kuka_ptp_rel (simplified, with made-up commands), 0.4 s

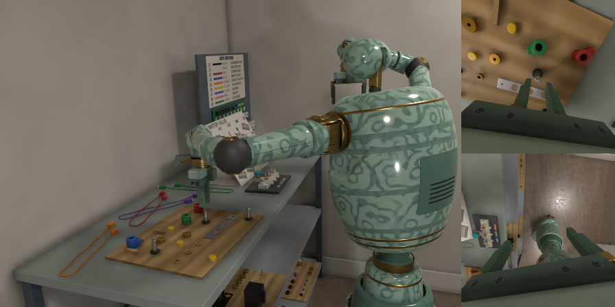R joints 140 50 -95 107 -107 134 -135, 408 -236 332, 0 0 -100, -57 -82 0, 110. L joints 101 98 -93 115 123 -106 88, 352 496 86, 1 0 -100, 60 -80 1, 29. Torso joints 286. Base. Camera -752 1056 537, 83 -51 -23, -53 -85 -6

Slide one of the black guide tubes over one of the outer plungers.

L: PTP_REL {A1 -2.65, A2 -0.38, A3 -3.27, A4 -0.80, A5 -5.58, A6 7.53, A7 -3.73}
